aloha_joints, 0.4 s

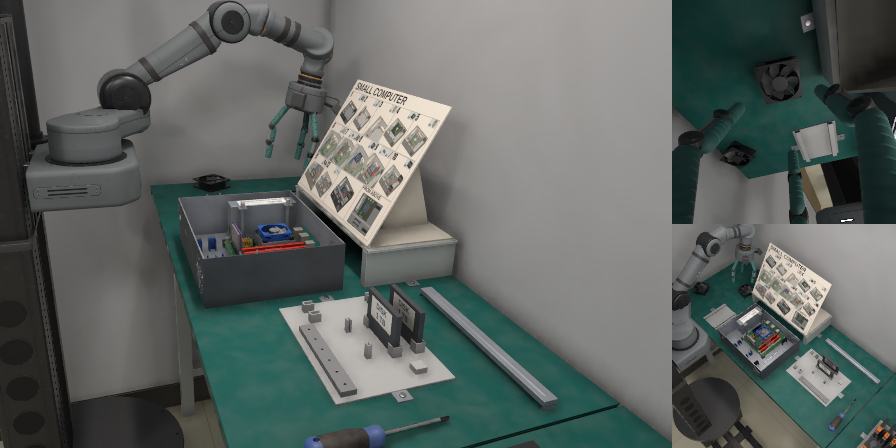R joints -57 54 48 62 -28 98 129, 549 166 126, -21 3 -98, 40 -91 -11, 107. Torso joints 722. Base. Camera 101 -1214 491, 37 86 -35, 93 -37 5
[-1.001, 0.946, 0.846, 1.086, -0.483, 1.710, 2.245, 0.83, 0.722, 0.000, 0.000, 0.000]

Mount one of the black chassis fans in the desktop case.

[-1.085, 1.051, 0.974, 1.129, -0.389, 1.473, 2.323, 0.83, 0.722, 0.000, 0.000, 0.000]
